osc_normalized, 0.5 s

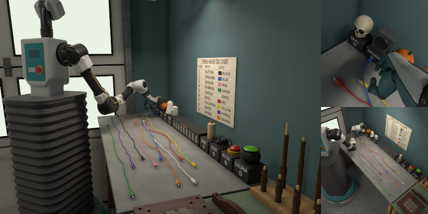R 543 -358 60, 10 22 -97, 80 -60 -5, 10, tips 17 29 106, 17 64 108, 6 44 74, -10 40 66, -21 39 60. Base. Camera -1025 -1119 419, 90 39 -19, 39 -92 -2

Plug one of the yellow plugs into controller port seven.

[-0.054, 0.085, -0.207, 0.001, -0.003, 0.085, 0.78, 0.000, 0.000, 0.000, 0.000, 0.000, 0.000, 0.000, 0.000, 0.000, 0.000, 0.000, 0.000, 0.000, 0.000, 0.000, 0.000, 0.000, 0.000]
